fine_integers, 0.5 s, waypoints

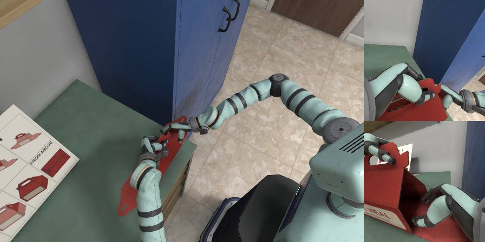R 564 10 16, 0 81 -58, 99 10 13, 41, tips 13 13 104, 18 66 105, 3 67 105. L 563 46 122, -15 -83 -54, -99 9 14, 0, tips 14 -21 104, 17 -32 101, 4 -30 101. Base. Camera 328 330 901, 25 -43 -87, -81 -58 6
56368,971,1558,-15297,-18049,-9268,4079,1272,1267,10441,1797,6556,10509,292,6656,10525,56303,4588,12184,15600,-15835,7040,0,1395,-2113,10372,1663,-3162,10119,434,-3002,10067,0,0,0

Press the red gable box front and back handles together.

56345,1142,752,-15348,-18035,-9110,2615,575,1261,10342,1801,6551,10582,192,5755,10424,57764,4723,11985,15268,-18054,9640,0,1471,-4797,9365,1463,-1964,9315,443,-2887,9997,12,-3,-4
